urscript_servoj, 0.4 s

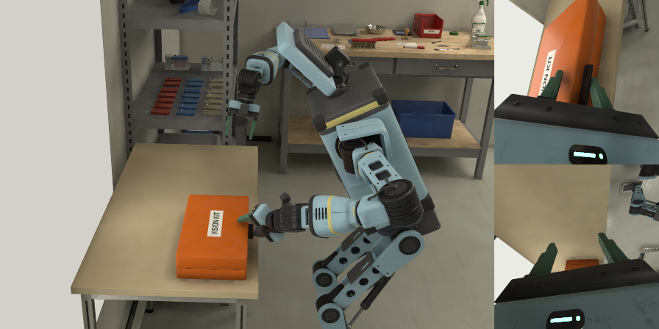R joints 151 51 -113 123 -72 62 -25, 446 -159 165, 16 31 -94, -99 -1 -17, 78. L joints 103 106 -101 131 -45 17 -131, 398 350 66, 63 -61 -49, -61 0 -79, 51. Torso joints 393. Base. Camera 379 2057 1052, 1 -91 -41, -100 -3 3
servoj([2.6302, 0.8888, -1.9638, 2.1459, -1.2620, 1.0881, -0.4394]) # right
rq_move(73) # right
servoj([1.8038, 1.8538, -1.7590, 2.2897, -0.7817, 0.3024, -2.2849]) # left
rq_move(138) # left
set_torso([0.393])
set_base([0.000, 0.000, 0.0000])

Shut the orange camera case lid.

servoj([2.6287, 0.8866, -1.9639, 2.1424, -1.2613, 1.0880, -0.4410]) # right
servoj([1.8148, 1.8423, -1.7852, 2.2788, -0.7661, 0.2927, -2.3126]) # left
rq_move(139) # left
